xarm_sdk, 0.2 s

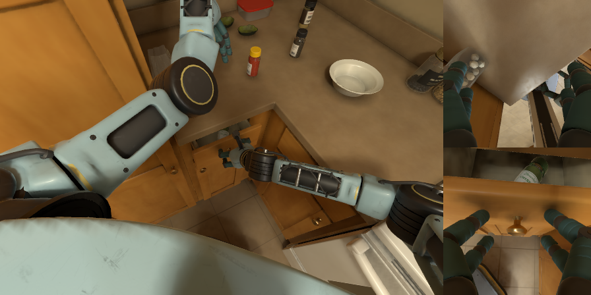R 462 96 817, 49 48 -73, 75 -66 7, 62, tips 19 -39 131, 19 39 131, -19 39 131, -19 -38 131. L 608 235 1087, 0 0 -100, 0 -100 0, 112, tips 19 66 131, 19 -66 131, -19 -66 131, -19 66 131. Camera 118 21 1437, 48 16 -86, 32 -95 0
right.set_servo_cartesian([462.1, 96.0, 816.5, 174.8, -43.2, 51.9])
right.set_gripper_position(471)
right.move_thumb(18.6, -39.2, 130.6)
right.move_index(18.6, 38.9, 131.2)
right.move_middle(-18.6, 38.7, 131.0)
right.move_ring(-18.6, -38.5, 130.9)
left.set_servo_cartesian([607.9, 235.4, 1086.6, -180.0, 0.1, 0.0])
left.set_gripper_position(850)
left.move_thumb(18.6, 66.1, 131.0)
left.move_index(18.6, -66.1, 131.0)
left.move_middle(-18.6, -66.1, 131.0)
left.move_ring(-18.6, 66.1, 131.0)

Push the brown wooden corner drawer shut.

right.set_servo_cartesian([490.3, 123.5, 816.3, 173.9, -46.9, 53.1])
right.set_gripper_position(475)
right.move_thumb(18.6, -38.5, 130.6)
right.move_index(18.6, 38.9, 130.6)
right.move_middle(-18.6, 39.1, 131.0)
right.move_ring(-18.6, -38.3, 130.9)
left.set_servo_cartesian([608.0, 235.8, 1086.3, -180.0, 0.1, 0.0])
